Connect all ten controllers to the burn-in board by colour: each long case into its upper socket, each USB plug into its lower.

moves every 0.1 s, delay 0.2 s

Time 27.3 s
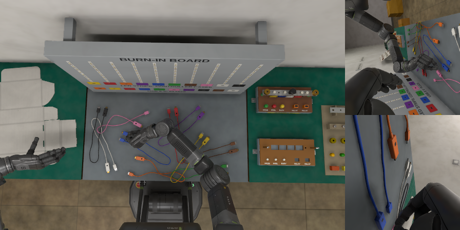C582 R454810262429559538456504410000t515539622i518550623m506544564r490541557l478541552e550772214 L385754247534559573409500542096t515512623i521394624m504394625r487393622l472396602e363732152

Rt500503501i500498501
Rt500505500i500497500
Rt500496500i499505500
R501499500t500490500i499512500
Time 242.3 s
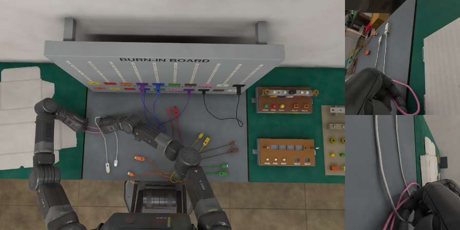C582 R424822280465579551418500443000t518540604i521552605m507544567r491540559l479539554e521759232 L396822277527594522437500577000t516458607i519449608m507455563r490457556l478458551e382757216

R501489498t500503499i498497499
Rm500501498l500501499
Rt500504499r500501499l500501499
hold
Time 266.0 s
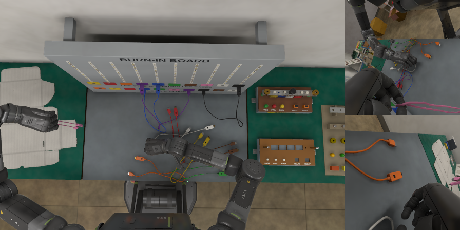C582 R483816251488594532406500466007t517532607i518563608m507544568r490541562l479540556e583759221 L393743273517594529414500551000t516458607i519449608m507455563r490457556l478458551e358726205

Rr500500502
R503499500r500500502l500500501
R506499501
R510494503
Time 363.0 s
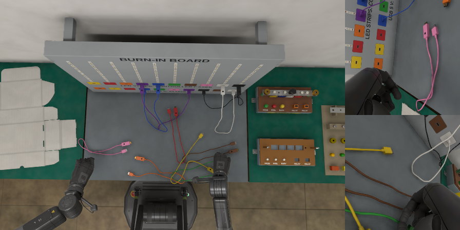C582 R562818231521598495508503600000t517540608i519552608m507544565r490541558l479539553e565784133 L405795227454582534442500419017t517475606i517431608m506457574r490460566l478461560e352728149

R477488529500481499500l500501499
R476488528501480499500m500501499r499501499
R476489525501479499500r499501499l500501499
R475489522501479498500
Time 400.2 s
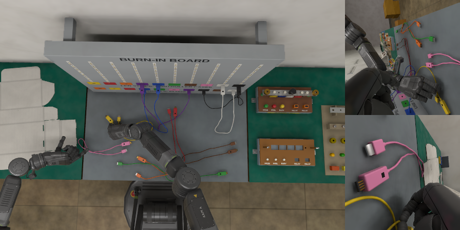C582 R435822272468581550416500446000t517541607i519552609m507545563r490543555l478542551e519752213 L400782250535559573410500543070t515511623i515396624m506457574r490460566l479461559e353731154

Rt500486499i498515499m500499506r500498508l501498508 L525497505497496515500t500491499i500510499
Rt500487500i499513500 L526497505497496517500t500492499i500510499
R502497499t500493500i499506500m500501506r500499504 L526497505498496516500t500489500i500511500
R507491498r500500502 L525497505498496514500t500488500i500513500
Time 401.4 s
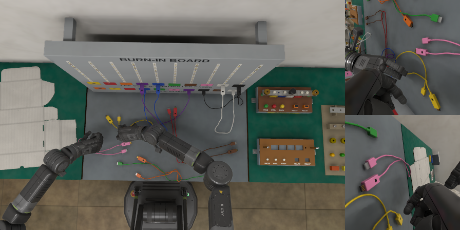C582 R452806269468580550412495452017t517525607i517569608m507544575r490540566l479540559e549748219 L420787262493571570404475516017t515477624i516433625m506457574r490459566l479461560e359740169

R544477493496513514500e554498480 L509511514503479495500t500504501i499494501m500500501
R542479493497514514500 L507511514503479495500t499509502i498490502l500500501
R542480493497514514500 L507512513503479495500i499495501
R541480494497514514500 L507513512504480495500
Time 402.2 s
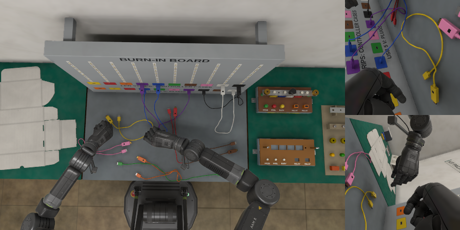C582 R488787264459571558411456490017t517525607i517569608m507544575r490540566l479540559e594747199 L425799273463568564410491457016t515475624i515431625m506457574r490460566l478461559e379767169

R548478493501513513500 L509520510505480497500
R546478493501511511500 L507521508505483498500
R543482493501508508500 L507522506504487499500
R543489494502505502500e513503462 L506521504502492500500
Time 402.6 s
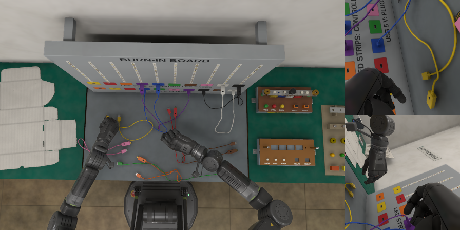C582 R504780262457564564418443503017t517525607i517569608m507544575r490540566l479540559e602752184 L427806277451566557423498437016t515475624i515431625m506457574r490460566l478461559e393777167

R544498493502502496500e515494468 L505519503501497500500
R548502492503501491500e518487471 L502512502
R551504490504500488500e518483471 L501505501
R554504490505500486500e519478472
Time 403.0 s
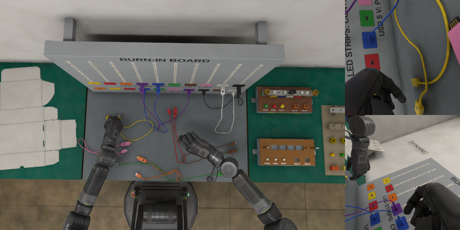C582 R522776259461562568419442506017t517525607i517569608m507544575r490540566l479540559e608753168 L429814278446565554429500429016t515475624i515431625m506457574r490460566l478461559e405783166

R554503490505500485500e518474475
R554504490505500484500e517472476
R553504490505500483500e515471478 L499499500
R553504491505501483500e513471479
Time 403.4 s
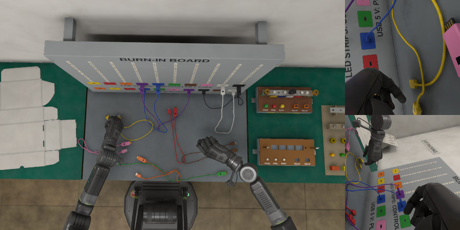C582 R544778256473564572410457503017t517525607i517569608m507544575r490540566l479540559e615745157 L430814278446565554429500430016t515475624i515431625m506457574r490460566l478461559e406783166

R553504491505501483500e511472480
R552504491505501484500e508476481
R550503490504500485500e506479481
R545503491503500488500e503487483
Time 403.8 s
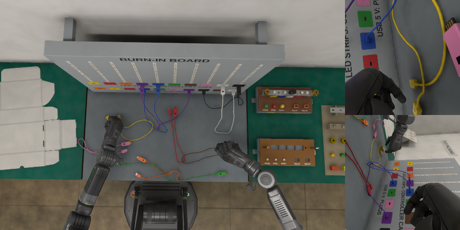C582 R566780252487563577402479501017t517525607i517569608m507544575r490540566l479540559e620735148 L430814278446565554429500430016t515475624i515431625m506457574r490460566l478461559e405783166

R541503493503500490500e501493485
R535503494502501492500e499499487
R529501495502501494500e498502489
R524501496501500495500
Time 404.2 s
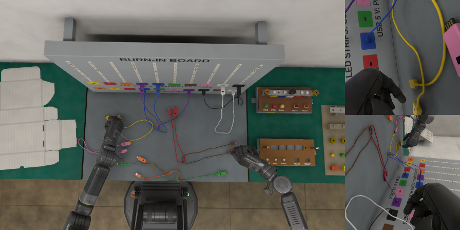C582 R584781249497560580400494500017t517525607i517569608m507544575r490540566l479540559e622729141 L430814278446565554429500430016t515475624i515431625m506457574r490460566l478461559e405783166

R518501497501500497500
R510500499
hold
R500499501
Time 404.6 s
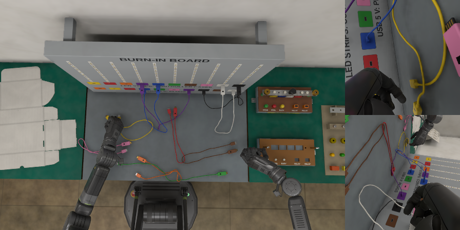C582 R593782247500559581400499501017t517525607i517569608m507544575r490540566l479540559e621730137 L430814278446565554429500430016t515475624i515431625m506457574r490460566l478461559e405783166

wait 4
R498499501 L498500501
R497499502
R498499501500500499500 L498500502
hold
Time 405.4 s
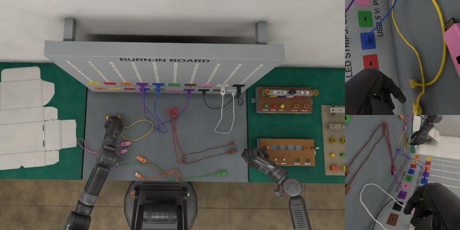C582 R594782247500559581400499501017t517525607i517569608m507544575r490540566l479540559e621731137 L429814278446565554429500430016t515475624i515431625m506457574r490460566l478461559e405783166

R499500500
L499500500
L499501500499501499500t500498500i500502500
L497504499498503498500t501491498i501508498m500500499r500499499l501500499
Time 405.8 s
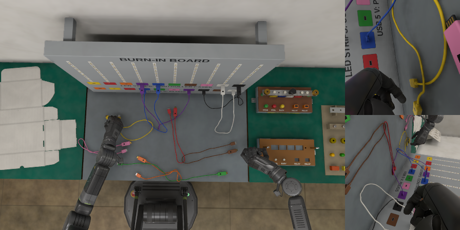C582 R594782248501559581400500501017t517525607i517569608m507544575r490540566l479540559e621730137 L429814279446565554429500430016t515475624i515431625m506457574r490460566l478461559e405783166

L497506499497505497500t500497500i500502500m500499500r500499500l501500500
L497508500496506496500t501492498i501507498m500500498r500499499l500500499
L498506500497505497500t499503501i499497501m500500501r500500501l500500501
Lm500500501
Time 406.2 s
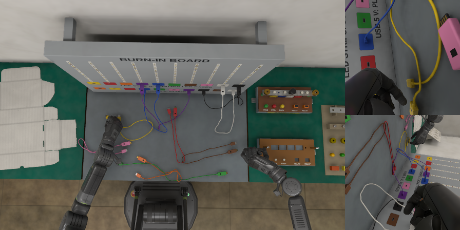C582 R594782248501559581400500501017t517525607i517569608m507544575r490540566l479540559e621730137 L429816278451568555426500433009t515470624i516436625m506456574r490460565l479461559e402782167

L499501500t499505501
hold
Lt500501500
Lt500497500i500502500
L499503500t500495500i500505500
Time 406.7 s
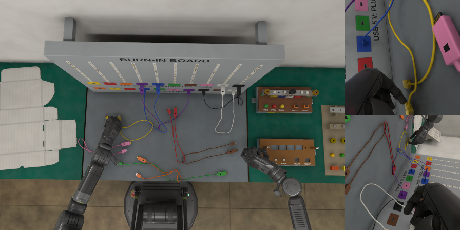C582 R594782248501559581400500501017t517525607i517569608m507544575r490540566l479540559e621730137 L429817278454570555424500435013t515473624i515433625m506456574r490460566l479461560e399780168

L499506500
L500506500t500496500i500505500
Lt500496500i501506500
Lt500498499i500503499
Lt501493498i501507498m500500498r500500498l500500498
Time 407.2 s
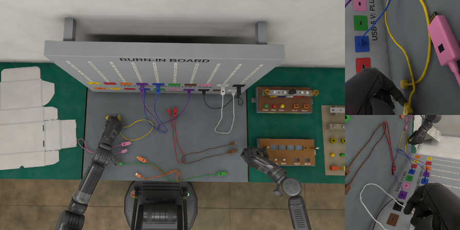C582 R594782248501559581400500501017t517525607i517569608m507544575r490540566l479540559e621730137 L429819278454570555424500435007t515469624i515438626m506456574r490460566l479461560e399780167

Lt501488496i502511496m500500497r500500497
Lt501487496i502512496m500500497l501500497
Lt501487496i502513496m500500497r500500497
Lm500500497r500500497l501499497
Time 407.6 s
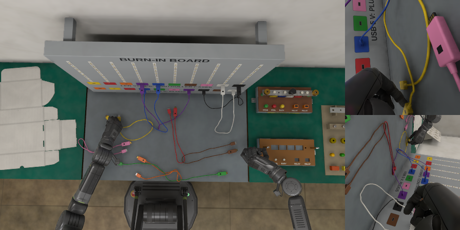C582 R594782248501559581400500501017t517525607i517569608m507544575r490540566l479540559e621730137 L429819278454570555424500435005t515468624i516439626m506456573r490460564l479461558e399780167

Lm500500497r500500497
Lm500500497r500500497l500500498
Lm500500497r500500497l500500498
L499497500t503480493i504519492m500500497l500500498
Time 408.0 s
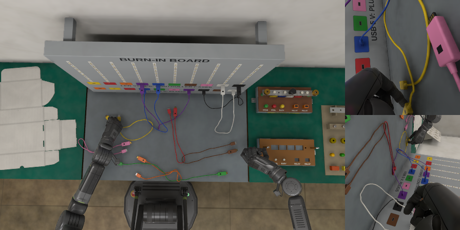C582 R594782248501559581400500501017t517525607i517569608m507544575r490540566l479540559e621730137 L429819278454570555424500435005t515467624i516440626m506456569r490460561l479460555e399780167

L499491500t504470487i506529486m500500497r499499498l500499498
L499483500499500499500t504468486i505531484m500500497
L499477500498500500500i505531484m500499498l500499499
L498472500495502500500t505468485m500499498r500499499l500499499
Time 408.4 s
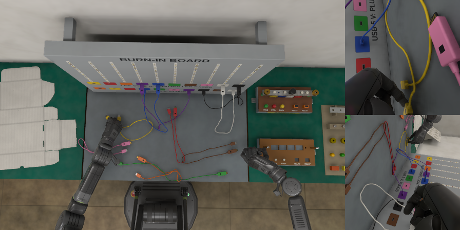C582 R594782248501559581400500501017t517525607i517569608m507544575r490540566l479540559e621730137 L429818278454570555424500435004t515467624i517440625m506456565r490460558l479460552e399780167

L497468498491505501500
L495463497487507502500r500499499
L495462494484509503500
L495461492482510503500
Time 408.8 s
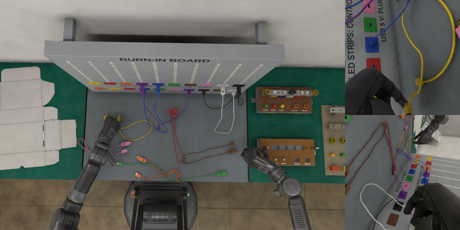C582 R594782248501559581400500501017t517525607i517569608m507544575r490540566l479540559e621730137 L428808278455573552422496438004t515466624i516440625m507455563r490459557l478458551e394776172

L494461490482512504500
L492458490484514504500
L490453489487516504500
L488451494493517502500e487475518
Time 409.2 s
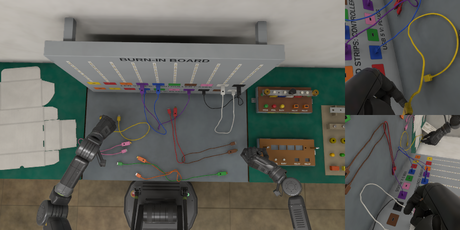C582 R594782248501559581400500501017t517525607i517569608m507544575r490540566l479540559e621730137 L427793274458581540415480451004t515466624i516440625m507455563r490458556l478458551e385766183

L486452505501518499500
L485462518507517495500
L485474528512515493500
L488488534514512490500
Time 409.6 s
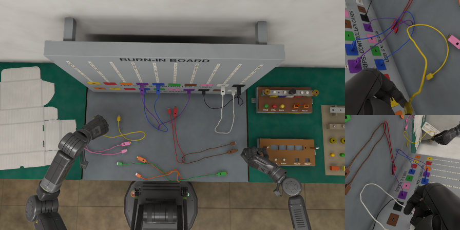C582 R594782248501559581400500501017t517525607i517569608m507544575r490540566l479540559e621730137 L423775272464584541407473474004t515466624i516440625m507455563r490458556l478458551e380756190

L490497536515511489500
L492504536514510489500
L494509534513508489500
L496513531512507490500
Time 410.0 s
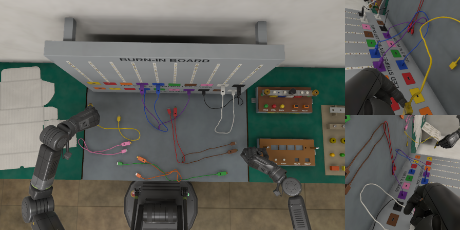C582 R593782248501559581400500501017t517525607i517569608m507544575r490540566l479540559e621730137 L419768285483578560401488488004t515466624i516440625m507455563r490458556l478458551e378755190

L498514525509505493500
L499514520505503496500
L500511515
L500508510
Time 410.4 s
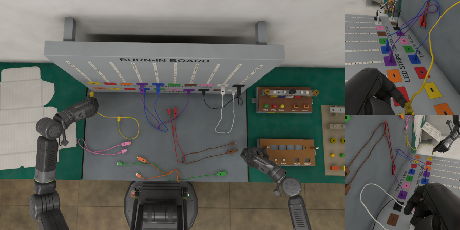C582 R593782248501559581400500501017t517525607i517569608m507544575r490540566l479540559e621730137 L418773298499569572400502497004t515466624i516440625m507455563r490458556l478458551e383758192

L500504505
hold
L499499499501500500500
hold
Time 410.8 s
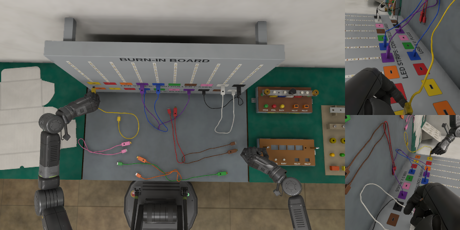C582 R594782248501559581400500501017t517525607i517569608m507544575r490540566l479540559e621730137 L418776303501568574400503498004t515466624i516440625m507455563r490458556l478458551e387758195

hold
L499499500
hold
L499499501
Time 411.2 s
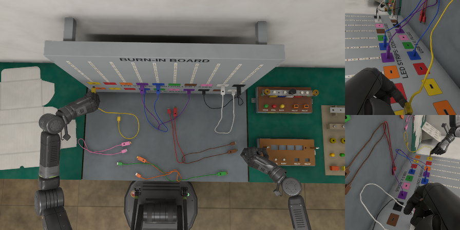C582 R593782248501559581400500501017t517525607i517569608m507544575r490540566l479540559e621730137 L418776303501567574400503498004t515466624i516440625m507455563r490458556l478458551e386758195

L499499504500501498500
L498499506500501496500
L498500507500501496500
L499500506500501497500
L499500505
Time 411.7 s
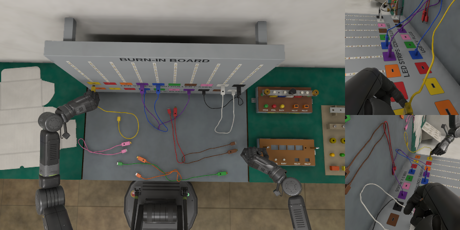C582 R594782248501559581400500501017t517525607i517569608m507544575r490540566l479540559e621730137 L418776304504567574400506499004t515466624i516440625m507455563r490458556l478458551e387758196

L499499504500500500500t506468485r500499499
L499499503501500504500
L500499503501501507500
L500500504500502510500
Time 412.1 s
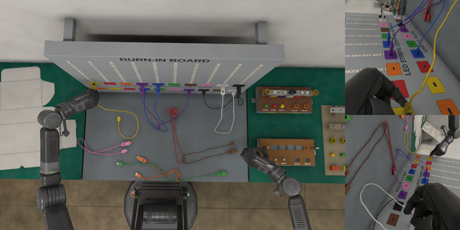C582 R593782248501559581400500501017t517525607i517569608m507544575r490540566l479540559e621730137 L418776306505567574400507500004t515466624i516440625m507455563r490458556l478458551e389757198

L499500504500502506500
L497500504500501497500
L496500504500501494500
L497500505500501500500t502469486
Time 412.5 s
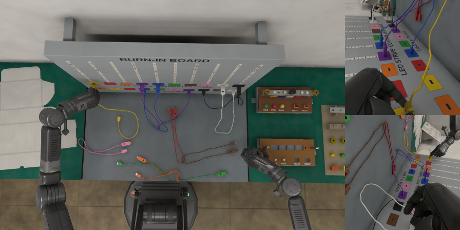C582 R594782248501559581400500501017t517525607i517569608m507544575r490540566l479540559e621730137 L418776307501567574400498502004t518466624i516440625m507455563r490457556l478458551e389755200

L498500507
R499499501 L497500507500500499500
L497501508500499495500
L497501509501499498500
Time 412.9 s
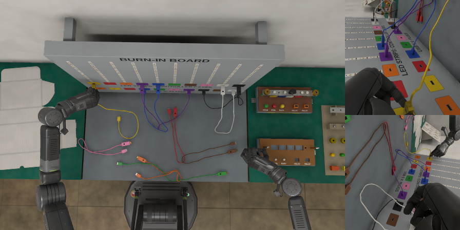C582 R594782247501559581400500501017t517525607i517569608m507544575r490540566l479540559e621730137 L418776307503567574400500504004t518466624i516440625m507455563r490457556l478458551e389755201

L497501510501499502500
hold
hold
Lt500469486
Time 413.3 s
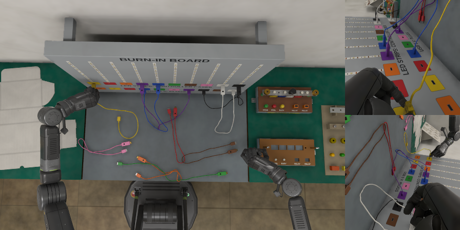C582 R594782247501558581400500501017t517525607i517569608m507544575r490540566l479540559e621730137 L418776308504567574400501504004t518466624i516440625m507455563r490457556l478458551e390755202

hold
hold
L499500501500498496500
L499500497500496493500
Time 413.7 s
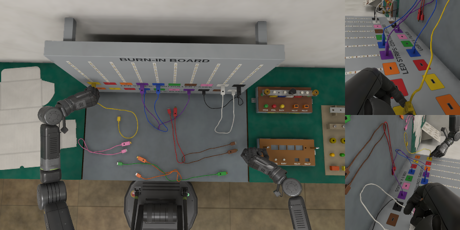C582 R594782247501559581400500501017t517525607i517569608m507544575r490540566l479540559e621730137 L418776309504567574400501504004t517466624i516440625m507455563r490457556l478458551e390754202

L499500498500496493500
L499499500
hold
hold
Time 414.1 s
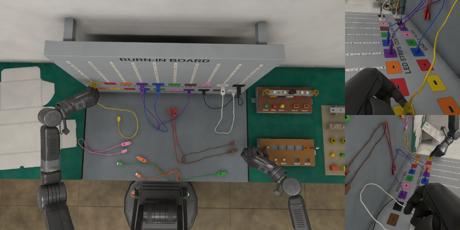C582 R593782248501559581400500501017t517525607i517569608m507544575r490540566l479540559e621730137 L418776308505567574400508500004t515466624i516440625m507455563r490457556l478458551e390756200

hold
Lt503474490i505526488
Lt501490497i502510497
Lt500501500i500499500
hold
Lt499501500i499499500
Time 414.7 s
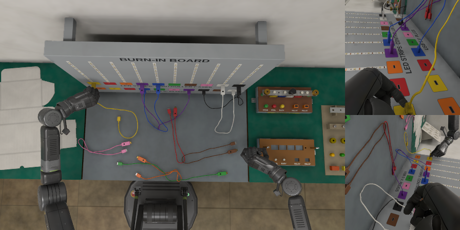C582 R594782248501559581400500501017t517525607i517569608m507544575r490540566l479540559e621730137 L418776308505567574400508500005t515467624i516440626m507455563r490457556l478458551e390756200

Lt500502500i500499500
Lt500505500i500495500m500500501r500500501l500500501
Lt500507500i500492500m500501505r500500503l500502504
Lt500505500i499494500m500503506r500503505l500501503
Li499498500m500500506r500502506l501502505
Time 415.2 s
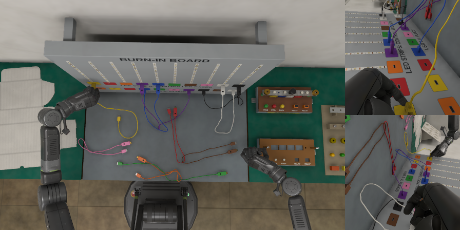C582 R594782248501559581400500501017t517525607i517569608m507544575r490540566l479540559e621730137 L418776308505567574400508500010t515471624i516436626m507455563r490457556l478458551e390756200

L500500498m500500506r500501503l500500503
L502497490r500500502l500500503
L504494480m500501503r500500502l500500502
L509496469501500500500m500500502
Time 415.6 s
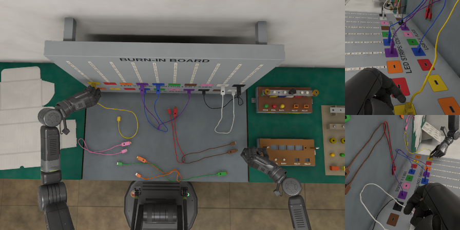C582 R594782248501559581400500501017t517525607i517569608m507544575r490540566l479540559e621730137 L418776308505567574400508500017t515475624i515431626m507456570r490460562l478460556e390757200

L514504462r500500502l501500501
L522518462502500502500r500500502l501500501
L527530466504501503500r500500502
L530540473505501504500
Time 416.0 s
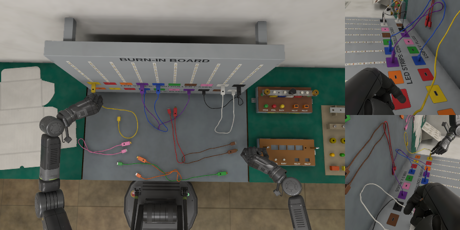C582 R594782248501559581400500501017t517525607i517569608m507544575r490540566l479540559e621730137 L422776298505566575400508500017t515476624i515431626m507457574r490460564l478460558e385761191

L527543478505501503500
L521539485503501503500
L515533489502501502500
L507520495
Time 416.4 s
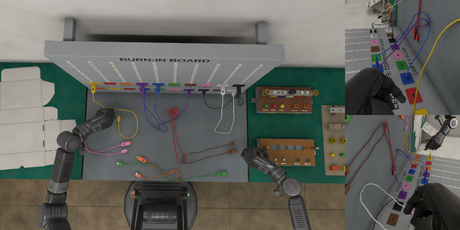C582 R594782248501559581400500501017t517525607i517569608m507544575r490540566l479540559e621730137 L433789287503562578400503501017t515476624i515431626m507457574r490460566l479460559e387769179

hold
hold
L499500500
hold
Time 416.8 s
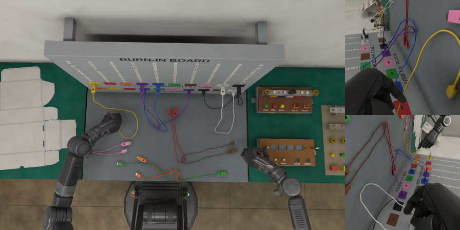C582 R594782248501559581400500501017t517525607i517569608m507544575r490540566l479540559e621730137 L437798284502561579400501502017t515476624i515431626m507457574r490460566l479460559e390773175

Li500499500
Lt500507502i500491502
Lt500520502i500478501
Lt500528500i500473499
Lt501528497i501474496
Lt501519497
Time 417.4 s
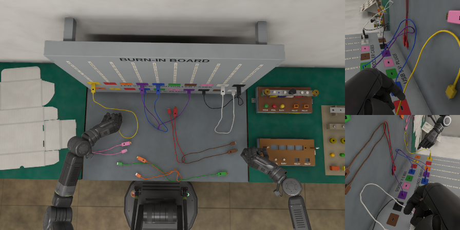C582 R594782248501559581400500501017t517525607i517569608m507544575r490540566l479540559e621730137 L437798284502561579400501502030t515484626i515420627m507456574r490460566l479460559e390773175

hold
Lt500503499
hold
hold
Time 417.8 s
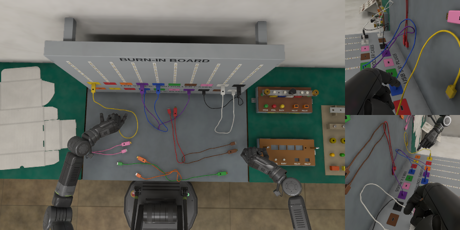C582 R594782248501559581400500501017t517525607i517569608m507544575r490540566l479540559e621730137 L437798284502561579400501502071t515512623i516395624m507456574r490460566l479460559e390773175

L501502499501500500500t499491502i499511502
L503507497t500485501i500516500
L503520497501500501500t500485499i500516495
L501530498501500501500t500489494i500513488
